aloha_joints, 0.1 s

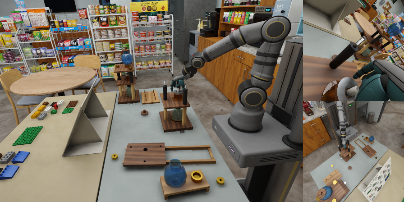R joints 24 -14 -15 137 -23 22 27, 328 -234 199, 0 0 -100, 66 -75 0, 47, tips 13 -1 105, 13 80 106, 5 37 60. Torso joints 504. Base. Camera 550 655 615, -7 -89 -46, -99 11 -5
[0.422, -0.250, -0.270, 2.387, -0.405, 0.383, 0.474, 0.58, 0.013, -0.001, 0.105, 0.013, 0.080, 0.106, 0.005, 0.037, 0.060, 0.504, 0.000, 0.000, 0.000]

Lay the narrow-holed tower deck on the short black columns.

[0.406, -0.286, -0.278, 2.349, -0.380, 0.454, 0.442, 0.58, 0.013, -0.001, 0.105, 0.013, 0.080, 0.106, 0.005, 0.037, 0.062, 0.504, 0.000, 0.000, 0.000]
